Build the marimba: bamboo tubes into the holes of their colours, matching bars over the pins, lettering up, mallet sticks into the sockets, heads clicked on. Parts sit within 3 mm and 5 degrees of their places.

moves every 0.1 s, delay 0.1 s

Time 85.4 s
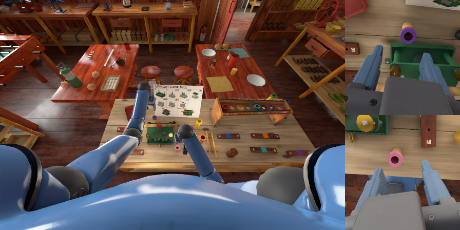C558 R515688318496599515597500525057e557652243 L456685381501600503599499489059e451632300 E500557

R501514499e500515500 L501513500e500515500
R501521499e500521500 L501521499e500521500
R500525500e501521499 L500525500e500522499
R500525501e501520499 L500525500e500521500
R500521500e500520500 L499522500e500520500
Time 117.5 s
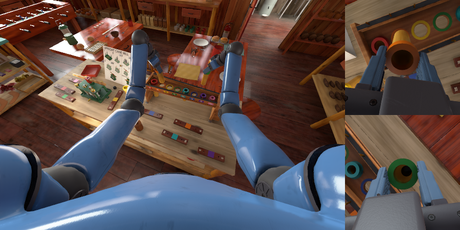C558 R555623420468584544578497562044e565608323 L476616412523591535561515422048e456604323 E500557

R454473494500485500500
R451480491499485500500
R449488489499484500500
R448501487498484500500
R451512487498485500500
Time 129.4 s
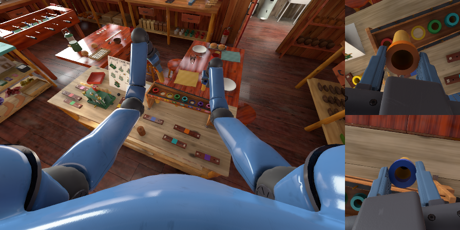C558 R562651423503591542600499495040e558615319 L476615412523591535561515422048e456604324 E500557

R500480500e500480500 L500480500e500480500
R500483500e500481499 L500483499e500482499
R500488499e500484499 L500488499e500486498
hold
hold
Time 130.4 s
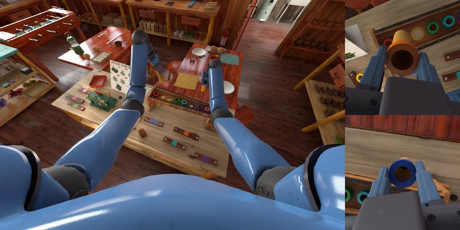C558 R562653422503591542600499495040e558614319 L476616412523591535561515422048e456604323 E500557

B505516487
B510528477
B513538470
B517547463
L494501502 B519553457
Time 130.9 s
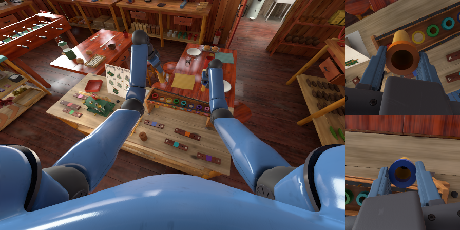C558 R561653423503591542600499495040e557614320 L476616412522591535561515422048e456604322 E500557

B521557453
B522560451
B522560450
B521556452
B519551457
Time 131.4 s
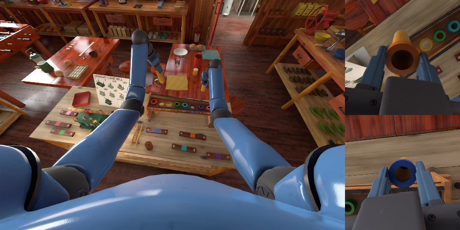C558 R562652423503591542600499495040e559614319 L476616412523591535561515422048e457604322 E500557

B516545463
B513537470
B509527478
B505516487
hold
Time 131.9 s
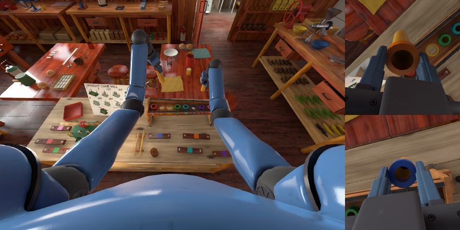C558 R562653422504591542600498495040e560614318 L476617412523591535561514422048e458604322 E500557

hold
hold
hold
hold
hold
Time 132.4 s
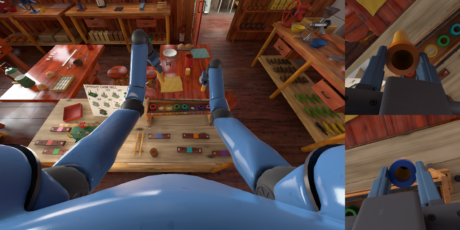C558 R561653423503591542600499495040e557614319 L476616412523591535561515422048e455604324 E500557

R494499494 L498509494498501501500
R491498486499499500500 L499519486495502502500
R487498476498498500500 L501530477493503503500
R482498468497498500500 L501538472491504504500
R478501463497498500500 L499544470490505505500
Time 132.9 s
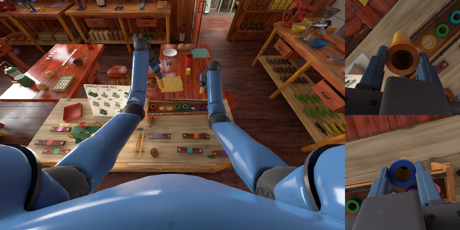C558 R557652415503591541600498497040e556619315 L476627405521594527558510419048e456608320 E500557

R476505462496498501500 L497545471490505505500
R475511464496498501500 L497546475491504504500
R476517468497498500500 L498545481493503503500
R479524476497498500500 L499537489
R484528484498499501500 L500527495499501501500
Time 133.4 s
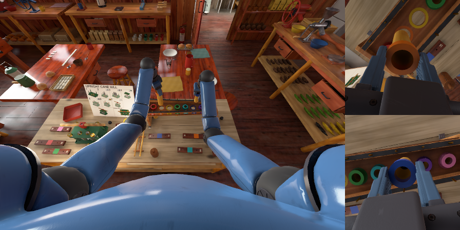C558 R545658396501593536600499500040e551632302 L475652392515598510551500414048e457620312 E500557

R491525491 L500514498
R496520496
R499510499
R500503500
hold
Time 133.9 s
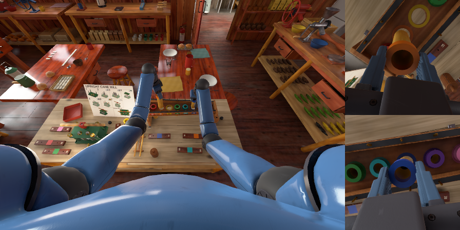C558 R541668393500594534600500501040e550636296 L475657392515598509551501414048e456622310 E500557

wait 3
R501499499 L501499500
hold
R501499499 L501499499
hold
hold
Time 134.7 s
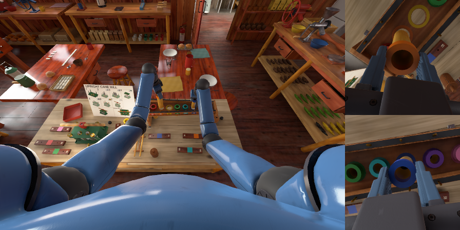C558 R542668393500594534600500501040e550636296 L475657392515598509551501414048e457622310 E500557

hold
L501502499
L502505499
R501502500 L502507499
R501505499 L501508500
R501507499500499500500 L500509500
